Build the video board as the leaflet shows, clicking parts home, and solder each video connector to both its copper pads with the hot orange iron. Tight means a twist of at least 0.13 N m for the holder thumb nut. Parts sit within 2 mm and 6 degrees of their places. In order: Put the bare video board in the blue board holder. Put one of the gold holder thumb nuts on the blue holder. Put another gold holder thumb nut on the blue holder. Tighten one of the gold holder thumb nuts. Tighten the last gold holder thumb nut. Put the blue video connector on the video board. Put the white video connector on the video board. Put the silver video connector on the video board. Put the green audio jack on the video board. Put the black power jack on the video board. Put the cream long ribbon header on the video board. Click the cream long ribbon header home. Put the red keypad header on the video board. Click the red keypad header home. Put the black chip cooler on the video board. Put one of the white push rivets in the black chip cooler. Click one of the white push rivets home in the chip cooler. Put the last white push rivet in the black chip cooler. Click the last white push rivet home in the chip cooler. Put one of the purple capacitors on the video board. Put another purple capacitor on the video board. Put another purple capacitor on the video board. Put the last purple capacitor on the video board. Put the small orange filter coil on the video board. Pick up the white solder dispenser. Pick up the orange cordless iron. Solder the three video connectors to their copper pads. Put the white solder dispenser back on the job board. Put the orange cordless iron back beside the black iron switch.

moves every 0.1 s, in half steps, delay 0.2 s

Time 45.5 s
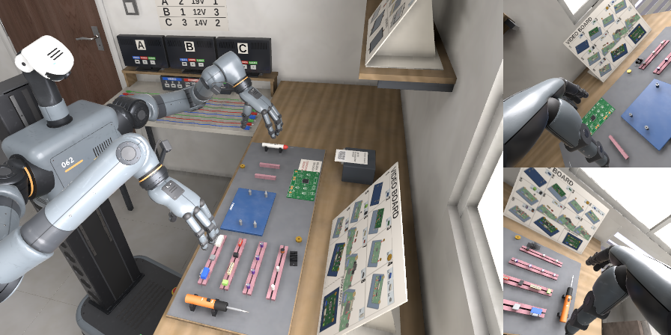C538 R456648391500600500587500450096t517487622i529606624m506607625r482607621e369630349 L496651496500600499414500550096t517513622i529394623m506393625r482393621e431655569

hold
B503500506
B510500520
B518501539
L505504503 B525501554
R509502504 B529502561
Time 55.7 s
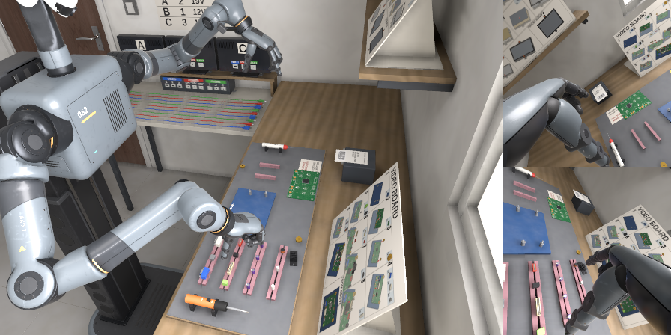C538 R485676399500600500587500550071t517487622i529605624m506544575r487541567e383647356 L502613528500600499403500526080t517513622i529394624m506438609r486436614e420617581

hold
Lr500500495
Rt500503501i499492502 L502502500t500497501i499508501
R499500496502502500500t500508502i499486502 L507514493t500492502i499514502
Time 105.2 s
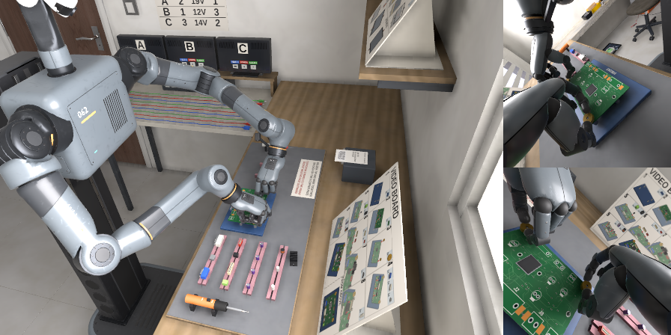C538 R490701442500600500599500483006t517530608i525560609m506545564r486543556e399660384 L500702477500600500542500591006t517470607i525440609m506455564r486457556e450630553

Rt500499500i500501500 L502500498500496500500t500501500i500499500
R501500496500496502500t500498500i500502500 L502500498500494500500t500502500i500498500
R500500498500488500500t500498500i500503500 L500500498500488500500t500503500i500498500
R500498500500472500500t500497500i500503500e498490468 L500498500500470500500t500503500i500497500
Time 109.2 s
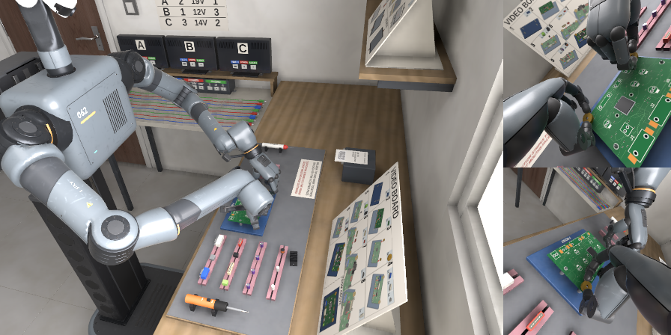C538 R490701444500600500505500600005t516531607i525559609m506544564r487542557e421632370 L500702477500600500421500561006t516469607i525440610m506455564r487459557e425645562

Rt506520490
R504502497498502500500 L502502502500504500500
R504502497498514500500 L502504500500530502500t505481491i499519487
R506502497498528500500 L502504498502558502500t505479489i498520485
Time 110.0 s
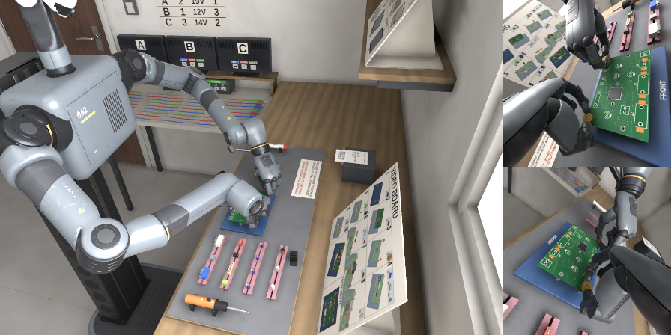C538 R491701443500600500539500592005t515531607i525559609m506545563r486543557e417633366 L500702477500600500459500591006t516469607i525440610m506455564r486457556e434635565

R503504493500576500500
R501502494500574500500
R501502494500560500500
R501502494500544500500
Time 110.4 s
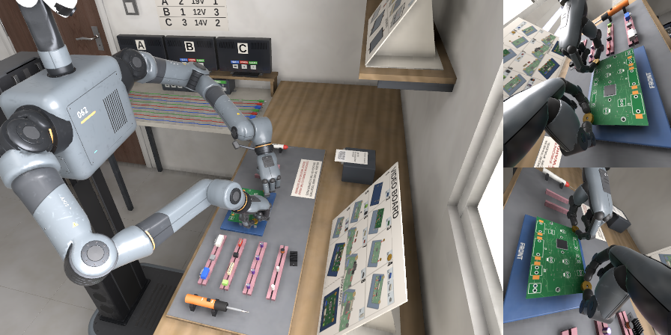C538 R491701443500600500581500558005t515531607i525559609m506545563r486543557e408643365 L500702477500600500472500596006t516470607i525440610m506455564r486457556e438631565

R503502493500524500500
hold
R503502493498502500500
hold
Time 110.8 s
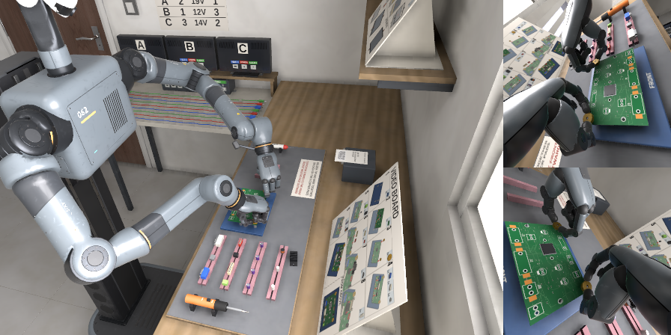C538 R491701443500600501594499534004t515531607i525559609m506545563r486543557e403650370 L500702477500600500472500596006t516470607i525440610m506455564r486457556e438631564

hold
R501502494498534500500 L504504499500536502500
R501502492498564500500 L504504497500566502500
R501504492500550500500 L504502497500550500500
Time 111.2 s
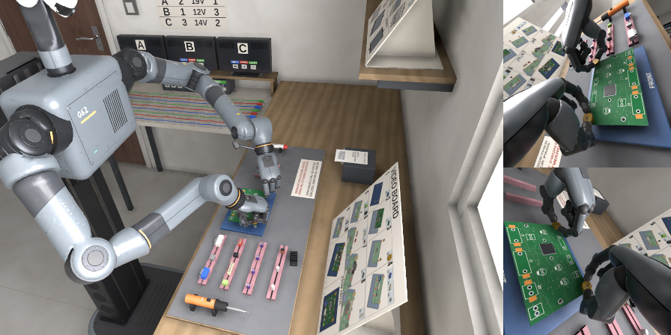C538 R491701443500600500595500532004t515531607i525559609m506545563r486543557e403651370 L500702477500600500475500597006t516469607i525440610m506455564r486457556e438631564

hold
L502502500500504500500
hold
hold
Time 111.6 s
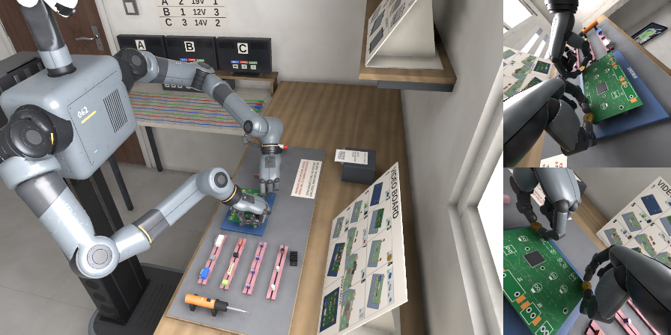C538 R490701442501600500600499504004t515531607i525559609m506545563r486543557e400656377 L500702477500600500503500600006t518470607i525440610m506455564r486457556e444629560

R499504492498536502500e501510526 L502502498500534500500
R499504492498566502500e501522553 L502502498500564500500
R499504492498550500500 L502502498500550500500
R499502492498520500500 L502502498500520500500
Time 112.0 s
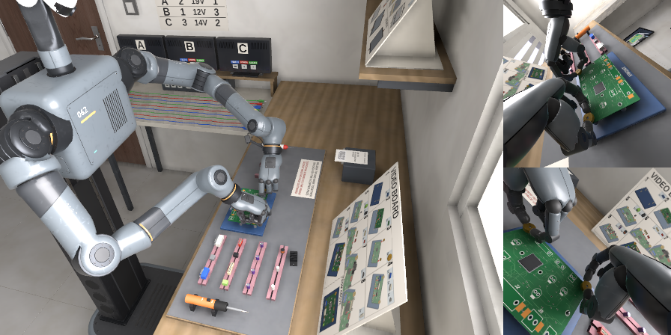C538 R490701442501600500600499495004t515531607i525559609m506545563r486543557e401657379 L500702477500600500513500599006t518470607i525440610m506455564r486457556e445629559

hold
hold
R497504492500536500500t509520489i499480485
R497504492500566500500
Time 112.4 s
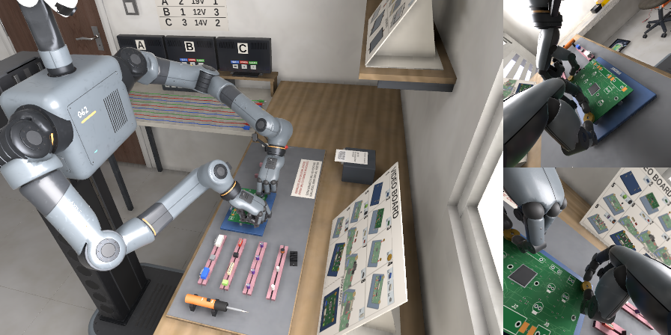C538 R490701442501600500596499473004t514531607i525559609m506545563r486543557e401659385 L500702477500600499534500594006t519470607i525440610m506455564r486457556e449629555

R497504492498550502500
R497504494498520502500
hold
hold
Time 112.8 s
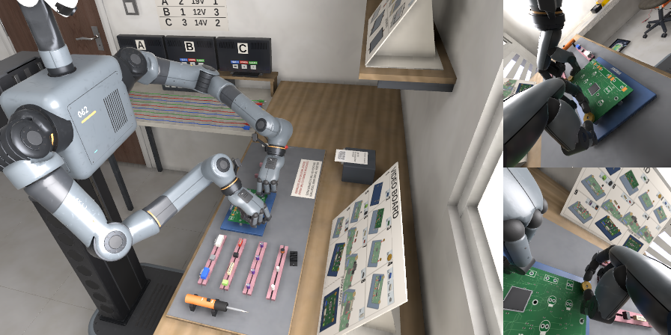C538 R490701442501600500584499445004t514531607i525559609m506545563r486543557e402661394 L500702477500600499534501594006t519470607i525440610m506455564r486457556e449629554

R497502494498500502500t505511495i499489493 L500502500500500500500t500489496i499511494
R499502496498498502500t499500500i500499500 L500500500500498500500t500499500i500501500
R499502496500496500500t500499500i500501500 L500500500500496500500t500501500i500499500
R497502496500494500500t500498500i500502500 L498500498500492500500t500502500i500498500
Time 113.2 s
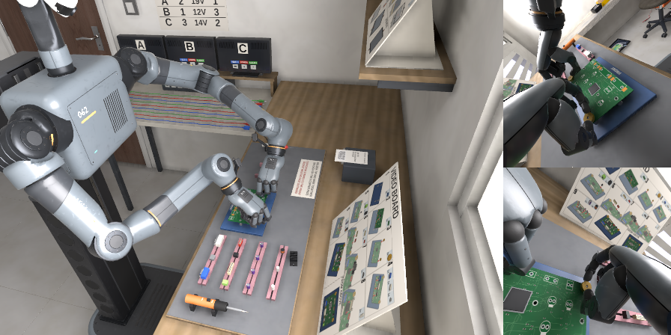C538 R490701442500600500584500445005t514531608i525559609m506545563r486543557e402661394 L500702477500600499533500594006t519470607i525440610m506455564r486457556e449629555

R500502500500478502500t500498500i500503500e500494476 L498500500500480500500t500503500i500498500
R502500502500458502500t500497500i500504500 L500500502500464500500t500503501i500497500
R502498502500434500500t501495500i500506500m500499504r500499504 L500500502502440500500t500505500i501495499m500501504r500502504
R500498502500414500500t502496500m500500506r500498506e496470419 L500500502502422500500t499502500m500500506r500501505
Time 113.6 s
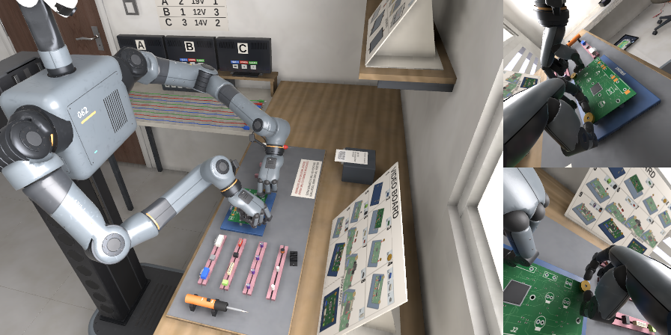C538 R490701441500600500588500452007t514529607i525561609m506545563r486543557e401661391 L500702477500600500526500597009t519472608i525438610m506455564r486457556e447629556

R500498502500406502500t502499500m500501507r500498507 L498500500500414500500t499500500m500500506r500501505e446520536
R502500502502402502500t502501500m500500506r500499505 L498500500498412498500m500500506r500501505e433550524
R503500504502400502500m500499505r500500504 L498502502497426496500m500501505r500501505
R503498504502398502500m500499504 L500502502497444496500r500501504
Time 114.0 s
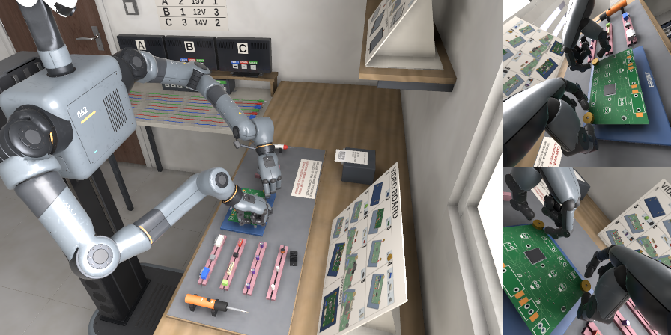C538 R491701442500600499599500516014t516525607i526567609m506545570r487540563e401655376 L500702477499600501466499594014t518475608i526433609m506456570r487458561e439630564

R503498504502400502500 L500500502500468498500m500500502
R502500502502406502500
R502498502502420502500 L500502498r500500501
R500498502502438502500t500501500i500498500 L500502498500500500500t500499500i500501500
